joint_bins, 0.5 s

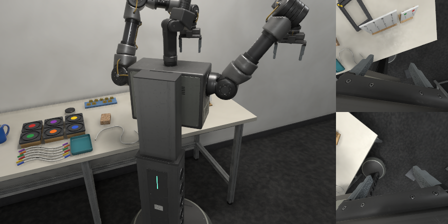R joints -3 146 6 95 -84 55 103, 365 -518 448, 0 0 -100, 0 -100 0, 110. L joints 160 -1 -119 97 -43 65 -155, 386 -6 447, 0 -1 -100, 11 -99 1, 96. Torso joints 713. Base. Camera -1034 -377 823, 83 30 -47, 33 -94 -2

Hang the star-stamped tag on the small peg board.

128 128 128 128 128 128 128 255 112 189 126 184 103 90 169 162 128 128 128 128
